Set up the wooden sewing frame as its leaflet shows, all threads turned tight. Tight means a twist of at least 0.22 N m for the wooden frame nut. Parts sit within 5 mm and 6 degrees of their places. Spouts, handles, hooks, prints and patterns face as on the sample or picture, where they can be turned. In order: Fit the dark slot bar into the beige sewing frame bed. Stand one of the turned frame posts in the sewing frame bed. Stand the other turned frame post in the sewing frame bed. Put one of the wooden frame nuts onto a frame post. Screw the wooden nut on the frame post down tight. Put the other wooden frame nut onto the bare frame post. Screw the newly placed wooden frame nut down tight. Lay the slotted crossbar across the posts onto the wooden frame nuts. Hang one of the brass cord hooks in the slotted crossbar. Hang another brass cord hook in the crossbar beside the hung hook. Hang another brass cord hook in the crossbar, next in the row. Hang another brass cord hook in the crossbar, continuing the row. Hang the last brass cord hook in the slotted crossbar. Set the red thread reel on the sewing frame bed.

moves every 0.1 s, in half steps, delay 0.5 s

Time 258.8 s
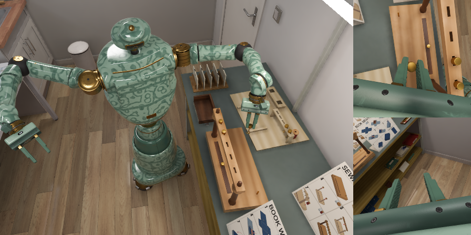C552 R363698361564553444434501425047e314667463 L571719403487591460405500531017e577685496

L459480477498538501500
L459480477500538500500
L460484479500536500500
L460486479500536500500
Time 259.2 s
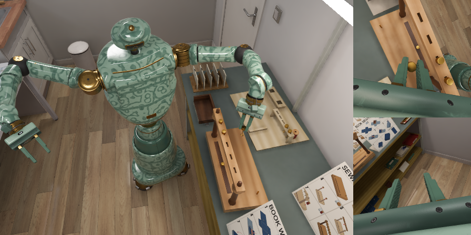C552 R363698361564553444434501425047e314667463 L562715398476591466417500556017e575682487

L462488480500536500500
L468494484500534500500
L474502489500530500500
L484512493500522500500
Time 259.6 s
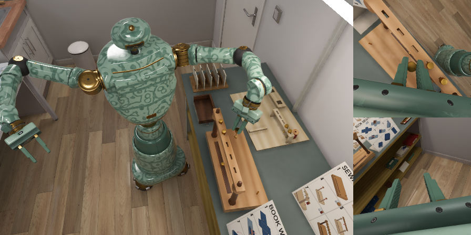C552 R363698361564553444434501425047e314667463 L553711393467591473437500577017e572678478

L495518498500512500500
L498512501500506500500
L501504502
hold
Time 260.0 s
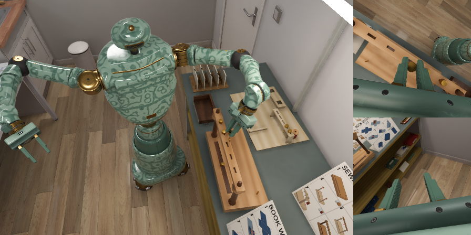C552 R363698361564553444434501425047e314667463 L545710389461591484461500592017e567676469

hold
L500502500500498500500
L500506500500496500500
L501506502499496498500
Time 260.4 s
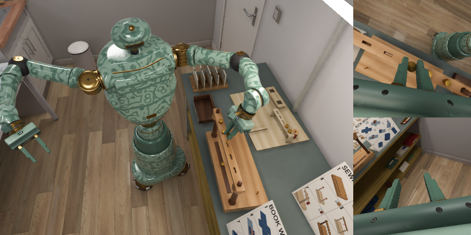C552 R363698361564553444434501425047e314667463 L545712389460591486465499594017e567677468

L501506502
L500508500500498500500
L500512500
L500512500
L500510500
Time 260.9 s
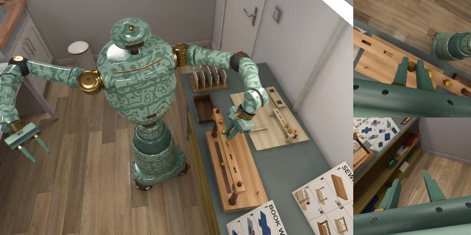C552 R363698361564553444434501425047e314667463 L545714389461591485463499593017e567678469

L499506503
hold
hold
hold
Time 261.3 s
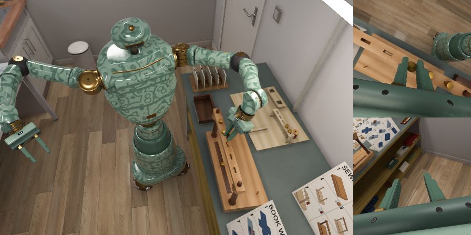C552 R363698361564553444434501425047e314667463 L545716389461591484462500592017e567679469

L500514500
L500528500
L502538499501500502500
L502542499
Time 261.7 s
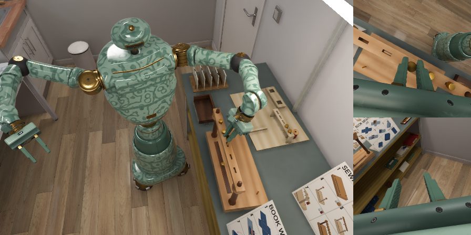C552 R363698361564553444434501425047e314667463 L545717389461591484462500593017e568679469

L501536502
L501524502500500500513
hold
L498502501
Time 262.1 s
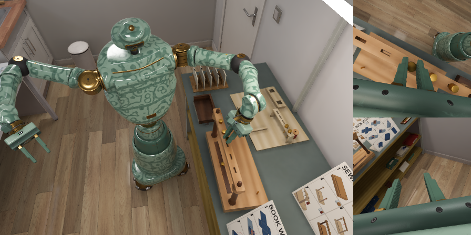C552 R363698361564553444434501425047e314667463 L545723389461591485462499593017e568682469

hold
hold
hold
L503480501
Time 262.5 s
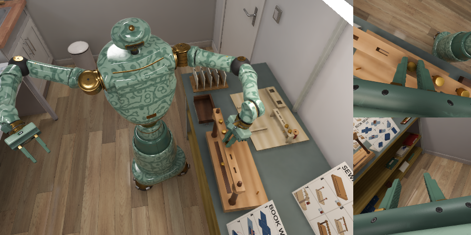C552 R363698361564553444434501425047e314667463 L545728389460591485462499593030e569685469

L508464503498498501500
L522462513499490503500
L539472523498482505500
L559494535496474506500
L575518544494470507500
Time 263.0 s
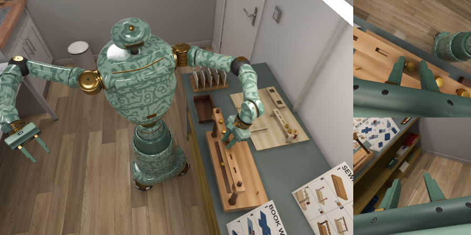C552 R363698361564553444434501425047e314667463 L545728389460591485462499593030e569684469

L581530548493468509500
L581536548495468508500
L581536548494468507500
L581538548493470505500
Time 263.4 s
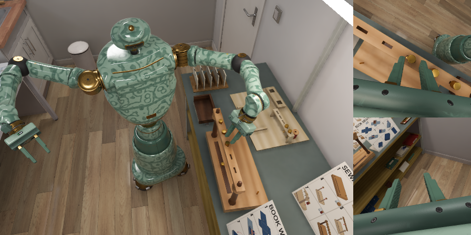C552 R363698361564553444434501425047e314667463 L551721392460589479453500588030e572684477

L583538547491470505500
L583536547491468505500
L583536549493468505500
L583536549493468505500
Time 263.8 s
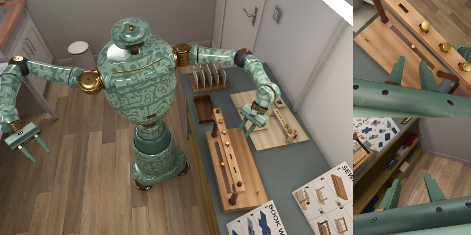C552 R363698361564553444434501425047e314667463 L571729404462585464431500572030e577690494

L583538547491468504500
L583538547491470504500
L585536548491470504500
L585536548492468501500
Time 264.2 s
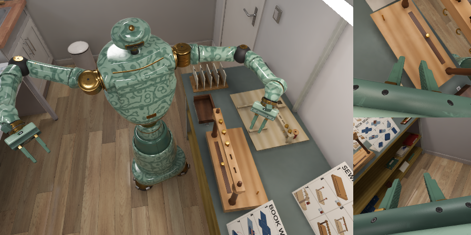C552 R363698361564553444434501425047e314667463 L590738414469581450415500553030e578694508

L585536548492468501500
L583536549490468502500
L585538548490468502500
L585540547491468499500
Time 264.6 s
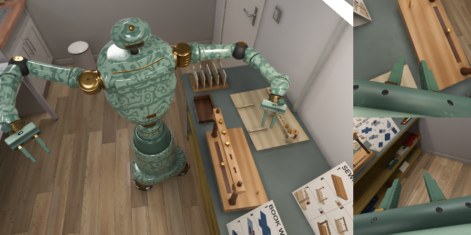C552 R363698361564553444434501425047e314667463 L609746425479576439405500532030e577696516

L573544540491470499500
L562544532493474498500
L541540516496482500500
L519532504498490501500
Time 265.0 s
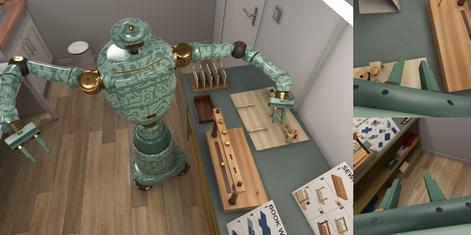C552 R363698361564553444434501425047e314667463 L628754435494571430400500508030e577699519

L506516500497494499500
L500504500499498498500e502494499
L498500501
hold
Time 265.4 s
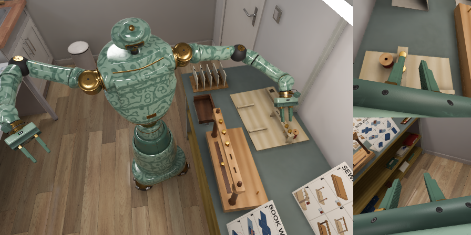C552 R363698361564553444434501425047e314667463 L641763442508568427401500490030e576704515

hold
L498514494
L499526492
L499528492
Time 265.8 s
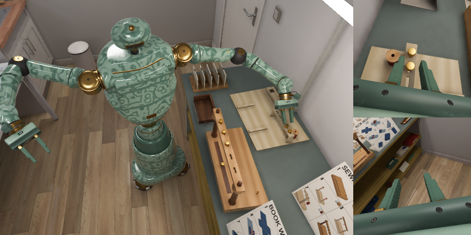C552 R363698361564553444434501425047e314667463 L642766442510567427401500486030e577704514

L500524494
L501514497
hold
hold
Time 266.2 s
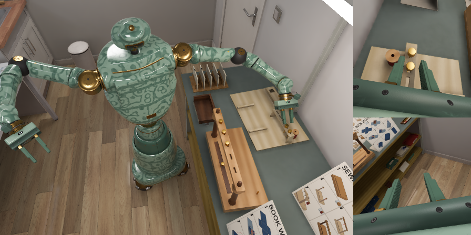C552 R363698361564553444434501425047e314667463 L642769441510567427401500486030e576706512

L500498500500500500479
hold
hold
hold
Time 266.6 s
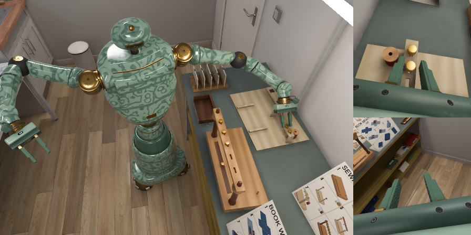C552 R363698361564553444434501425047e314667463 L642773441510567427401500486030e576708510

hold
hold
L500484500
L501468497
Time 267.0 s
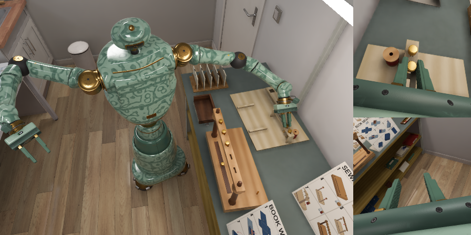C552 R363698361564553444434501425047e314667463 L642772441510567427401500486017e576708510

L502460499
L500458500
L501456502
L498456501
L492456497
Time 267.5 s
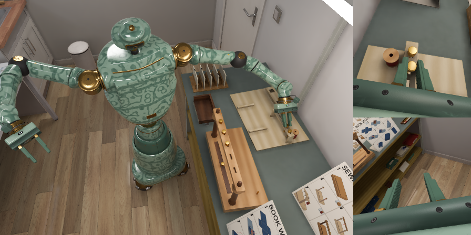C552 R363698361564553444434501425047e314667463 L643769440510567427401500486017e576706511

L485454489
L466452474498502501500
L446452461
L432452451500502500500
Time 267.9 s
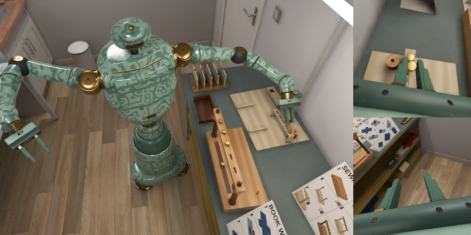C552 R363698361564553444434501425047e314667463 L643760440510567427401500486017e577701515

L426454447
L424458443501502502500
L424460443499504503500
L424460443
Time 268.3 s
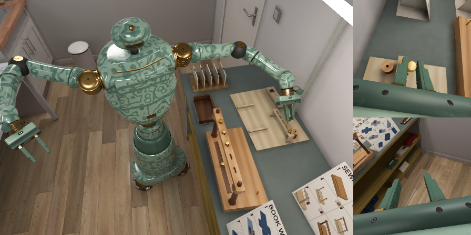C552 R363698361564553444434501425047e314667463 L635750435510567426401500487017e576697521

L423462444
L423462444500502500500
L423462444
L423462444
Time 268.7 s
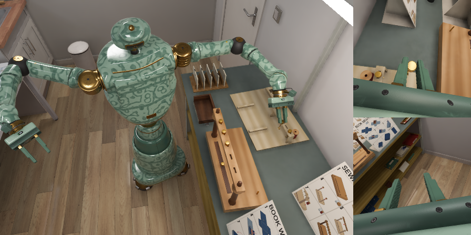C552 R363698361564553444434501425047e314667463 L619740423508567427401500489017e576694524

L423462444500502500500e507490463
L424462443
L424460443498502501500
L423462444
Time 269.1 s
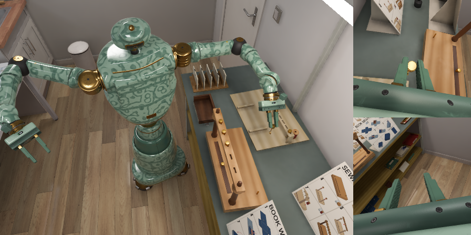C552 R363698361564553444434501425047e314667463 L602732410508567427401500490017e576694520

L423462444500502500500
L423464444
L424464443500502500500
L423464444500504500500e491476433
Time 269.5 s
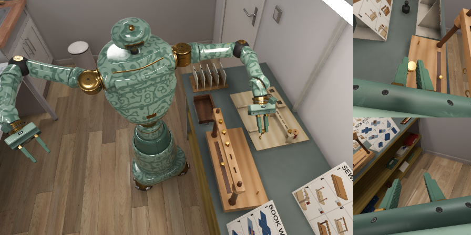C552 R363698361564553444434501425047e314667463 L582722396507567426400500491017e578692511

L423466444e487474432
Re498506501 L429474448
L438484455498502501500
L456500470
